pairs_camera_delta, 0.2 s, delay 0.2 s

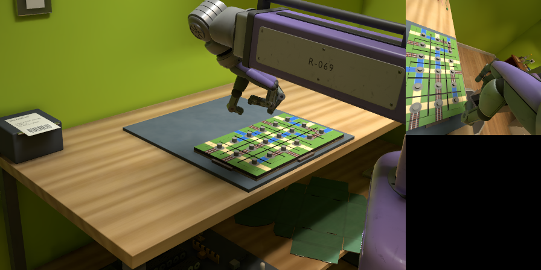R 112 -45 1072, -5 92 40, 99 0 11, 28, tips 15 14 109, 16 80 108, 7 35 84, -8 31 77, -18 32 68. Camera 517, 4 -92 -40

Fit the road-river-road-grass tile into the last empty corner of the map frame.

position x=-6 y=-31 z=-2 rotation rx=+0.6 ry=-10.0 rz=-4.6 grip=+8 thumb thumb_x=-1 thumb_y=-4 thumb_z=+4 index index_x=-1 index_y=+5 index_z=+6 middle middle_x=+0 middle_y=+1 middle_z=+4 ring ring_x=+0 ring_y=+0 ring_z=+1 little little_x=+0 little_y=+0 little_z=+2
